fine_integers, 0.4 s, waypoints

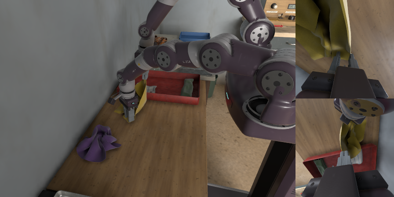R 504 -180 960, 5 0 -100, 100 1 5, 1. L 552 -54 798, 0 0 -100, -73 68 0, 28. Base. Camera 251 685 1419, 23 -81 -55, -97 -26 -2
50401,-18031,96022,21831,22040,576,84,55157,-5388,79776,-12559,28771,-19,2828,0,0,0

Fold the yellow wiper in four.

50404,-18027,96018,21827,22036,564,0,55117,-5372,79025,-12558,28773,-16,2828,11,-1,0
